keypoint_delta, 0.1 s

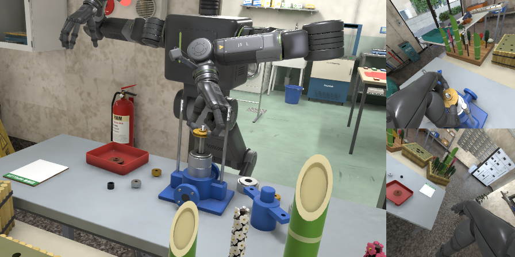R -377 132 1250, 0 100 0, -50 0 -87, 96, tips 15 -12 123, 21 106 124, 4 106 125, -13 107 122, -28 104 102. L 40 283 804, -24 95 -19, -63 0 78, 26, tips 16 -19 107, 16 -74 107, 6 -46 63, -10 -43 56, -22 -41 51. Base. Camera 455, 2 31 95, 100 -7 0

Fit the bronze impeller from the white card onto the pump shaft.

R500500500t500500500 L501513500509499488490499512t500491498i501510497m500501501r500500500l500500500 B500500500
